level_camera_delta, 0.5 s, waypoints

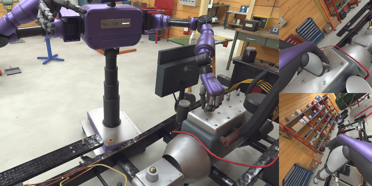R -357 184 1140, 80 27 -54, -59 14 -79, 168, tips 26 -19 216, 37 182 218, 7 183 219, -22 184 213, -49 181 180. L 500 777 1266, -1 100 0, -40 0 91, 10, tips 26 -63 217, 36 -99 219, 7 -100 220, -22 -95 213, -48 -98 191. Camera 1677, 2 47 88, 100 -5 0

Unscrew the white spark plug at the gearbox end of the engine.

R501501501500500500500t500500500i500500500m500500500r500500500 L502498496501410499490t502480494i499510496m501508497r500499500l500499500
